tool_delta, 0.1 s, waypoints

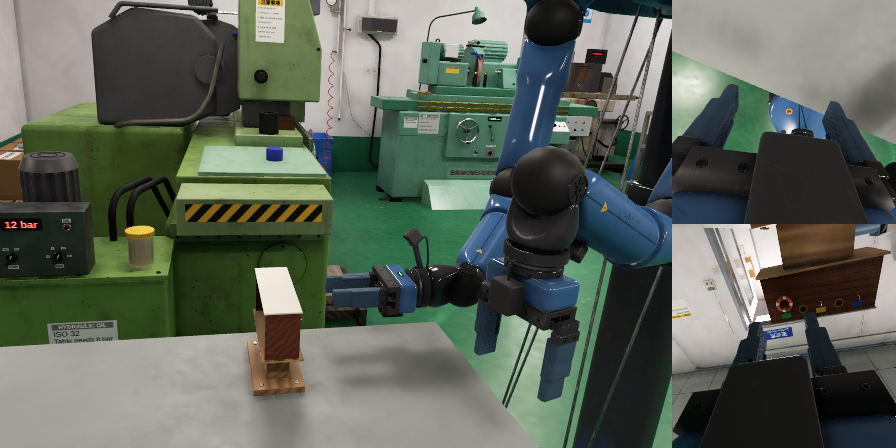R 20 370 816, -98 1 -21, 21 0 -98, 44. L 233 343 570, 0 100 0, -46 0 89, 94. Camera 1322, 2 30 95, 100 -5 0

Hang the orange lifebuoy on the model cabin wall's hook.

R501501481500500500500 L500500500
